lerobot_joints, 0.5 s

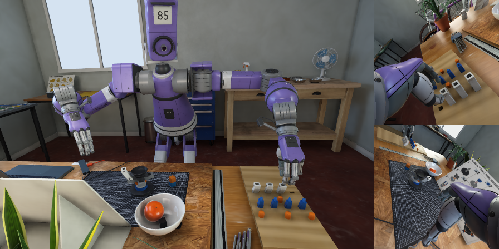R joints 41 61 6 129 81 -83 -8, 416 -258 171, 0 -1 -100, 70 71 -1, 96, tips 15 -12 123, 21 106 124, 4 106 125, -13 107 122. L joints 116 91 -100 102 76 -39 18, 481 467 92, 0 0 -100, -100 -1 0, 32, tips 15 -23 124, 23 -70 126, 6 -70 125, -10 -40 66. Torso joints 358. Base. Camera 1081 223 479, -94 -11 -32, -11 99 -4
{"right_j1.pos": 41.0, "right_j2.pos": 61.1, "right_j3.pos": 5.9, "right_j4.pos": 128.7, "right_j5.pos": 81.3, "right_j6.pos": -83.4, "right_j7.pos": -8.4, "right_grip.pos": 100, "right_thumb_x.pos": 15.1, "right_thumb_y.pos": -12.1, "right_thumb_z.pos": 123.0, "right_index_x.pos": 21.1, "right_index_y.pos": 105.7, "right_index_z.pos": 124.2, "right_middle_x.pos": 4.0, "right_middle_y.pos": 106.4, "right_middle_z.pos": 125.3, "right_ring_x.pos": -12.5, "right_ring_y.pos": 106.8, "right_ring_z.pos": 121.6, "left_j1.pos": 116.3, "left_j2.pos": 91.4, "left_j3.pos": -100.3, "left_j4.pos": 101.9, "left_j5.pos": 75.9, "left_j6.pos": -39.1, "left_j7.pos": 17.9, "left_grip.pos": 33, "left_thumb_x.pos": 14.7, "left_thumb_y.pos": -23.5, "left_thumb_z.pos": 124.0, "left_index_x.pos": 23.3, "left_index_y.pos": -70.4, "left_index_z.pos": 125.6, "left_middle_x.pos": 6.3, "left_middle_y.pos": -70.3, "left_middle_z.pos": 125.2, "left_ring_x.pos": -9.9, "left_ring_y.pos": -40.5, "left_ring_z.pos": 66.0, "t1.pos": 358.3, "forward.pos": 0.0, "left.pos": 0.0, "turn_left.pos": 0.0}

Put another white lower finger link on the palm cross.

{"right_j1.pos": 40.9, "right_j2.pos": 61.1, "right_j3.pos": 5.9, "right_j4.pos": 128.7, "right_j5.pos": 81.3, "right_j6.pos": -83.4, "right_j7.pos": -8.4, "right_grip.pos": 100, "right_thumb_x.pos": 14.9, "right_thumb_y.pos": -12.0, "right_thumb_z.pos": 123.1, "right_index_x.pos": 21.1, "right_index_y.pos": 105.6, "right_index_z.pos": 124.3, "right_middle_x.pos": 3.9, "right_middle_y.pos": 106.3, "right_middle_z.pos": 125.3, "right_ring_x.pos": -12.6, "right_ring_y.pos": 106.7, "right_ring_z.pos": 121.6, "left_j1.pos": 112.9, "left_j2.pos": 90.0, "left_j3.pos": -102.4, "left_j4.pos": 100.9, "left_j5.pos": 72.0, "left_j6.pos": -33.7, "left_j7.pos": 21.4, "left_grip.pos": 33, "left_thumb_x.pos": 14.9, "left_thumb_y.pos": -23.2, "left_thumb_z.pos": 124.0, "left_index_x.pos": 23.3, "left_index_y.pos": -70.4, "left_index_z.pos": 125.6, "left_middle_x.pos": 6.3, "left_middle_y.pos": -69.9, "left_middle_z.pos": 125.1, "left_ring_x.pos": -9.9, "left_ring_y.pos": -40.5, "left_ring_z.pos": 66.1, "t1.pos": 358.3, "forward.pos": 0.0, "left.pos": 0.0, "turn_left.pos": 0.0}
